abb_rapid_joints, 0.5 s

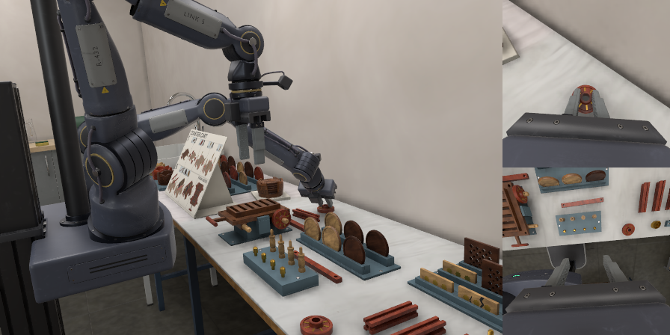R joints 52 -10 46 119 -14 66 0, 312 -278 292, 0 0 -100, -2 -100 0, 64. L joints -22 87 -10 47 -69 47 102, 726 60 29, 58 41 -71, 58 -82 0, 22. Torso joints 563. Base. Camera -44 -1048 440, 41 89 -20, 90 -43 -8
T_ROB_R: MoveAbsJ [52.5,-9.9,46.4,119.2,-14.1,65.9,0.0], vmax, fine, tool0;
T_ROB_R: g_MoveTo 64.4;
T_ROB_L: MoveAbsJ [-22.2,87.4,-10.2,46.6,-69.2,47.5,102.3], vmax, fine, tool0;
T_ROB_L: g_MoveTo 22.3;
Set_torso [562.8];
Set_base [0.0,0.0,0.0];

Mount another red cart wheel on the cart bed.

T_ROB_R: MoveAbsJ [56.5,-8.3,39.5,119.5,-7.9,63.5,1.2], vmax, fine, tool0;
T_ROB_R: g_MoveTo 44.8;
T_ROB_L: MoveAbsJ [-20.9,73.0,-4.5,60.8,-65.8,46.6,103.3], vmax, fine, tool0;
T_ROB_L: g_MoveTo 0.2;
Set_base [-0.2,0.0,0.0];
